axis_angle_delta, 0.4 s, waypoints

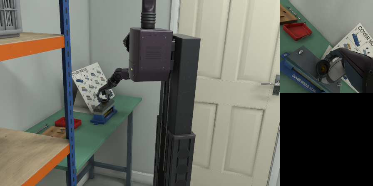R 191 -458 116, -2 -3 -100, 87 -49 0, 45, tips 12 9 105, 20 66 105, 5 67 105, -8 35 47, -18 35 43. Base. Camera 365 1139 663, -24 -93 -30, -97 24 4

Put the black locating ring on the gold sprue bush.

position: 0.0 0.0 -1.2; rotation: 0.48 -0.87 -0.11 0.1; gripper: 3.1; thumb: 0.1 1.4 -0.2; index: 0.0 -0.7 -0.1; middle: 0.0 -0.7 -0.1; ring: 0.0 0.1 0.0; little: 0.0 0.0 0.1
base: 0.0 0.0 0.0
